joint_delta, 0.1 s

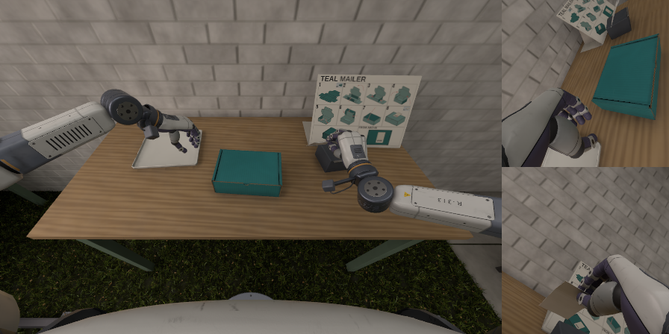R joints 72 72 -104 126 -40 -59 116, 571 -262 968, 82 7 -57, 57 4 82, 0, tips 15 41 124, 21 52 125, 4 52 125, -12 49 120, -28 49 110. L joints 77 59 -78 102 90 -52 -10, 575 209 941, 4 -4 -100, -65 76 -6, 24, tips 15 -27 124, 21 -65 125, 4 -66 125, -13 -66 121, -27 -68 109. Torso joints 658. Base. Head 0 50. Camera 128 0 1365, 64 0 -77, 0 -100 0

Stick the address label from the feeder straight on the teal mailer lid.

R482377522535568338397500t501511496i499494498m501496498r500500500l500501500 L502456506459536477432498t500497499i500500500m500500500r500500500l500501500 B500500500
